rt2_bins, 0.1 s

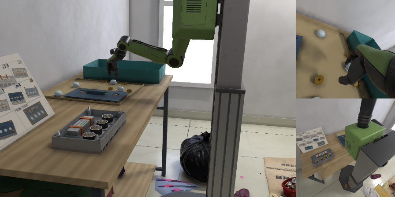R 514 -369 76, -1 -4 -100, 78 -63 1, 29, tips 15 16 125, 15 77 125, 7 44 74, -10 40 66. Base. Camera -23 1320 461, 18 -94 -28, -98 -19 2

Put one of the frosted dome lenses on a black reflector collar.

0 132 118 126 128 127 121 179 128 128 128 128 128 128 128 128 128 128 128 128 128 128 128
